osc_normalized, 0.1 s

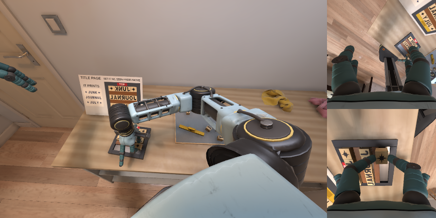R 383 -67 66, 0 -1 -100, -70 72 0, 21, tips 19 -18 131, 19 19 131, -19 94 114, -19 -94 114. L 564 170 381, 0 0 -100, 0 -100 0, 112, tips 19 66 131, 19 -66 131, -19 -66 131, -19 66 131. Base. Head -36 50. Camera 117 -45 601, 52 -38 -77, -59 -81 0

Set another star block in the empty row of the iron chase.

[-0.002, 0.003, 0.000, 0.000, 0.000, 0.000, 0.88, 0.000, 0.000, 0.000, 0.000, 0.000, 0.000, 0.000, 0.000, 0.000, 0.000, 0.000, 0.000, 0.000, 0.000, 0.000, 0.000, 0.000, 0.000, -1.00, 0.000, 0.000, 0.000, 0.000, 0.000, 0.000, 0.000, 0.000, 0.000, 0.000, 0.000, 0.000, 0.000, 0.000, 0.000, 0.000, 0.000]
